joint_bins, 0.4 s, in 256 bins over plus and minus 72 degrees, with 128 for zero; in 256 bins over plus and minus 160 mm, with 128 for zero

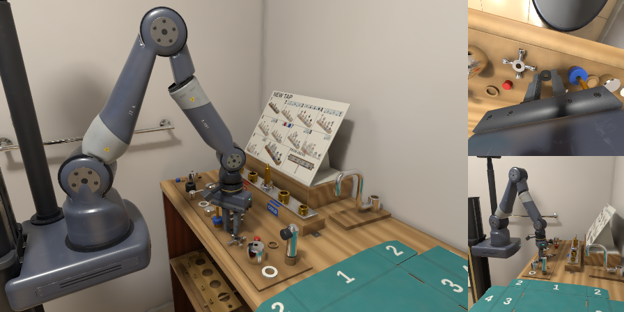R joints 14 38 111 0 31 -44, 400 -85 26, 0 0 -100, -50 87 0, 23. Torso joints 550. Base. Camera 51 -730 510, 46 82 -34, 87 -49 -1

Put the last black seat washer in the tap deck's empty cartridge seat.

122 125 109 127 151 136 49 128 128 128 128
